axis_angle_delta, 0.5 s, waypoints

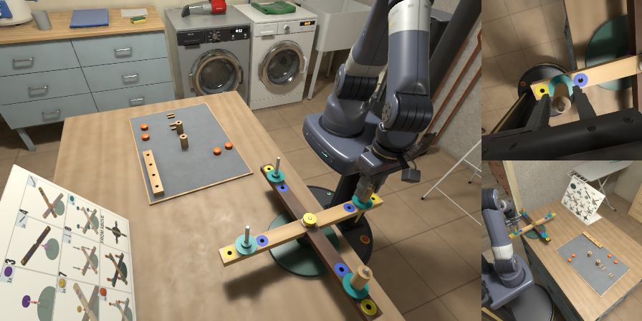R 238 332 137, 0 0 -100, 100 6 0, 38. Base. Camera 696 637 636, -26 -69 -67, -94 34 2

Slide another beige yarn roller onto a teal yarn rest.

position: 0.5 -0.6 5.3; rotation: -0.11 0.00 -0.99 0.5
base: 0.0 0.0 0.0
